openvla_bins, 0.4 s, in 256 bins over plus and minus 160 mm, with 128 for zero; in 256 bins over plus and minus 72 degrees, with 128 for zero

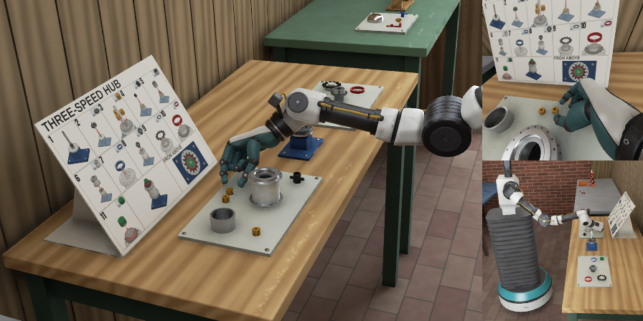R -17 42 1481, -29 94 -19, -87 -17 47, 13, tips 15 27 124, 16 66 126, 6 43 74, -10 40 66, -21 39 60. Base. Camera 735, -6 -89 -45

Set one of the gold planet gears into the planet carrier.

124 139 124 128 128 128 35 128 128 128 128 128 128 128 128 128 128 128 128 128 128 128 128 128 128
